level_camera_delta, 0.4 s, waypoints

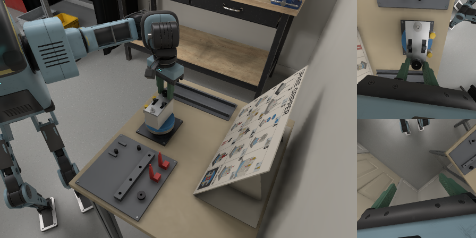R -496 368 273, 0 100 0, 88 0 47, 110. L -27 565 638, 0 100 0, -76 0 65, 32. Base. Camera 1554, 2 74 68, 100 -3 0

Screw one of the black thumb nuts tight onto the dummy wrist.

R500500500 L500500500500389500500 B500500500
